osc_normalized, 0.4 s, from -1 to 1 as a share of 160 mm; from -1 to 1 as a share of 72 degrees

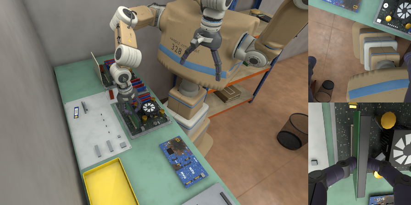R 430 -55 87, -14 5 -99, -92 36 15, 8, tips 0 -10 145, 0 15 144. L 279 155 352, 0 0 -100, 0 -100 0, 126, tips 0 75 146, 0 -74 147. Base. Camera 804 376 719, -55 -44 -71, -65 76 3

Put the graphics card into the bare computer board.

[0.002, -0.003, -0.054, 0.010, -0.001, 0.000, 1.00, 0.000, 0.000, 0.000, 0.000, 0.000, 0.000, 0.000, 0.000, 0.000, 0.000, 0.000, 0.000, -1.00, 0.000, 0.000, 0.000, 0.000, 0.000, 0.000, 0.000, 0.000, 0.000]
